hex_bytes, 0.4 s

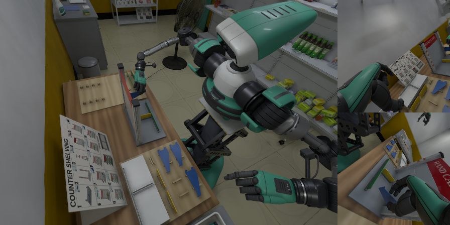R -139 712 795, -31 93 -21, 39 -8 -92, 21, tips 15 29 125, 24 65 125, 6 65 125, -10 40 66, -22 39 59. L 256 483 157, -48 85 21, 86 50 -5, 47, tips 15 -5 123, 15 -89 124, 6 -44 74, -10 -40 66, -22 -39 60. Base. Camera 1582, 7 75 66, 100 -9 0

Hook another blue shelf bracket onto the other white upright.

77F8376797D782986FC81800800800800800800800800800800800800800800800800800800800800800834800800800800800800800800800800800800800800800800800800
